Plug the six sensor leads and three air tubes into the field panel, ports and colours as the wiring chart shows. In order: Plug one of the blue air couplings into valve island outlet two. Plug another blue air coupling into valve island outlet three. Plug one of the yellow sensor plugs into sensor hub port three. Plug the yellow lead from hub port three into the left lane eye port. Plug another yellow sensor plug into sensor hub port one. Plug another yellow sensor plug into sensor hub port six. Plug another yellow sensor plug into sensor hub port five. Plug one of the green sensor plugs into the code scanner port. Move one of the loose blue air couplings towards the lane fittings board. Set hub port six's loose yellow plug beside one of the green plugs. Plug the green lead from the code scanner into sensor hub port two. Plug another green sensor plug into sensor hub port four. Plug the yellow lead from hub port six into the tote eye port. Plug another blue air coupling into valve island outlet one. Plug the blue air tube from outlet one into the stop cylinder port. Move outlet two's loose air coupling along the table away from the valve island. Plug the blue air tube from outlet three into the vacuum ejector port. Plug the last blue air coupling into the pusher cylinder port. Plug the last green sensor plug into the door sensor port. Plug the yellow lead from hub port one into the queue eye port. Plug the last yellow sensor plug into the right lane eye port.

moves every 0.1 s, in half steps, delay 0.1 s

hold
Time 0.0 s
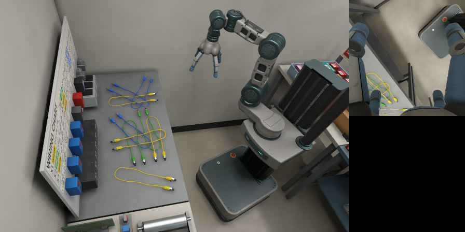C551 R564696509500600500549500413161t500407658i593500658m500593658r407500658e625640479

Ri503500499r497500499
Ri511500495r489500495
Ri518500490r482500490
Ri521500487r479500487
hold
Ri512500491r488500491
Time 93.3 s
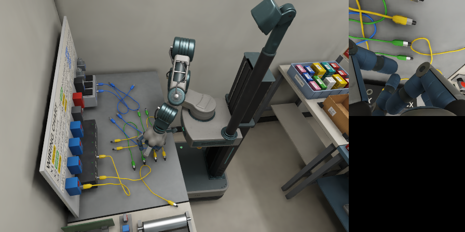C551 R492742398470595486473478407043t500469628i476500598m500531657r469500657e525644464

R460500589498512504500
R456504585498512506500
R443514574498512506500
R432526561498512504500
R423538543498512504500
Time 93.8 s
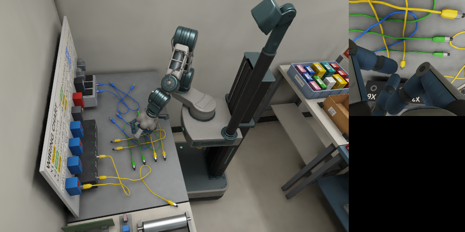C551 R479744420465593487464474411043t500469628i476500598m500531657r469500657e527641479

R420544528496512506500
R429542515496510506500
R442534508498508506500
R464522504
R482510499
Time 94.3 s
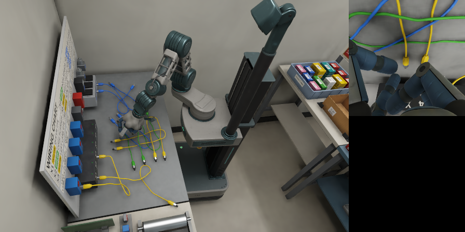C551 R461754426460591489457471415043t500469628i476500598m500531657r469500657e519644473

R494502498
R498500500
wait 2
R494518498500502498500
R488538495500504496500
R485550493
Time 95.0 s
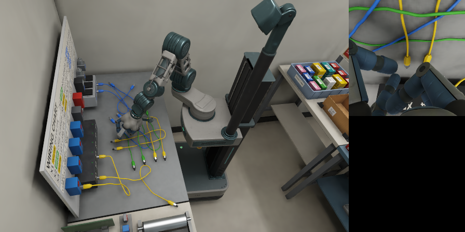C551 R459756426460591489456471415043t500469628i476500598m500531657r469500657e517646471

R488548497500502498500
R492536499500502498500
R494524498
R498514498
R500508500
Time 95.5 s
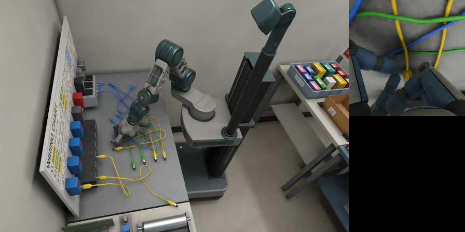C551 R456767425462592490454472416043t500469628i476500598m500531657r469500657e510651464

R500502500
R500500500
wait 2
Rm500495501r505500501
Rm500488495r512500495
Rm500488495r512500495
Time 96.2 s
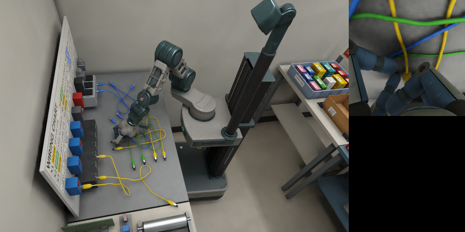C551 R456768425462592490454472416042t500469628i476500598m500530657r470500658e510651463

Rm500488495r512500495
Rm500488494r512500494
hold
hold
hold
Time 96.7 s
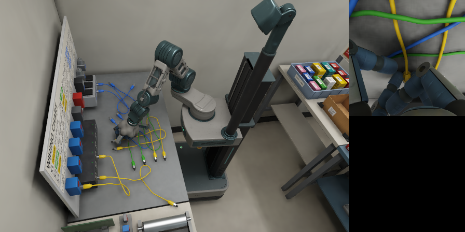C551 R456768425462592490454472416033t500469628i476500598m500521654r479500654e510651463

hold
R498484502500500502500
R497466508
R490454523498502504500
R476452536498504506500
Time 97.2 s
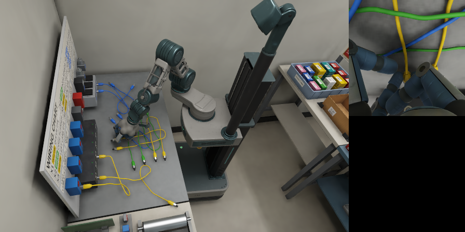C551 R455765425461591490454471416033t500469628i476500598m500521654r479500654e511649465

R459462541499504508500
R447474538499504508500
R443486520498504506500e487510515
R446494504498504506500
R464498497
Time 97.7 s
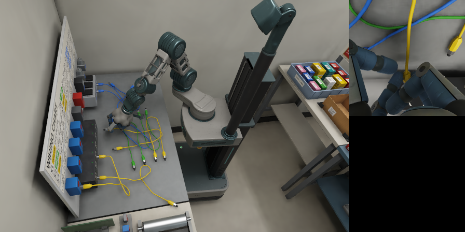C551 R444756434455589490453467418033t500469628i476500598m500521654r479500654e512648474

R480500495500500502500
hold
hold
hold
hold
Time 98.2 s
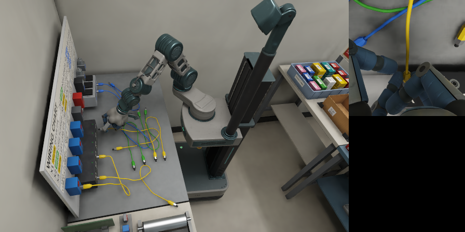C551 R439756434453588490453466418033t500469628i476500598m500521654r479500654e510649472

hold
hold
hold
R496500498500500498500
R490500497
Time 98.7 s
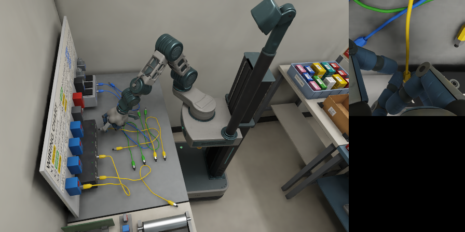C551 R439756434453588490453466418033t500469628i476500598m500521654r479500654e510649472

R490500497502498498500
R492498499
R492498499500500500500
R494500498
R496500498
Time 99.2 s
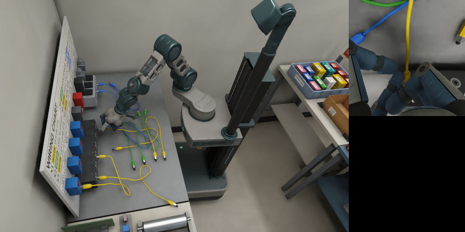C551 R437756433455589490453467418033t500469628i476500598m500521654r479500654e508650472

hold
hold
R494502498
R488502499500500502500
R486500497
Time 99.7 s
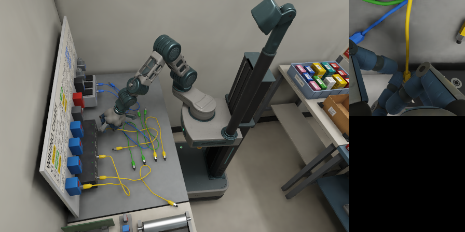C551 R436756433455589491453467418033t500469628i476500598m500520654r479500654e508650471

R486500497
R484500497
R482500495
R482498495
R484500497
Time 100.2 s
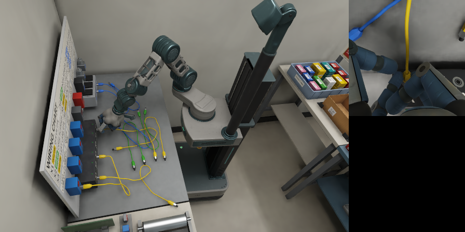C551 R434756432454588491454467418032t500469628i476500598m500520653r480500653e506651471

R484500497
hold
R492500499
R498500500
R498500500
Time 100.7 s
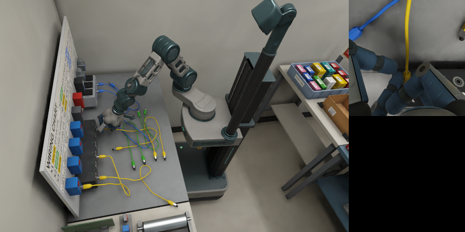C551 R434756432454588491454467418033t500469628i476500598m500520653r479500653e506651471

R498500500
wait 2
Rm500505499r495500499
hold
Rm500505499r495500499
Rm500505499r495500499
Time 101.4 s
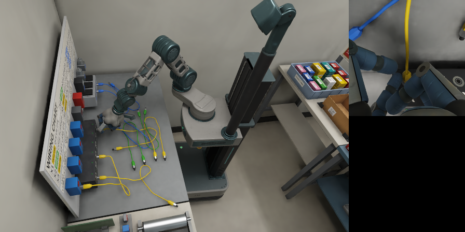C551 R434756432454588491454467418037t500469628i476500598m500525652r475500653e506651471

Rm500507501r493500501
Rm500504503r496500503
Rm500499502r501500502
Rm500498502r503500502
Rm500499502r501500502
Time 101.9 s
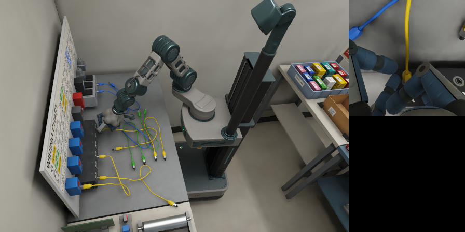C551 R434756432454588491454467418041t500469628i476500598m500529654r471500655e506651471

Rm500501502r499500502
Rm500502502r498500502
hold
R504498502
R520486505502490498500
R543472509506478494500
R571470505507462491500
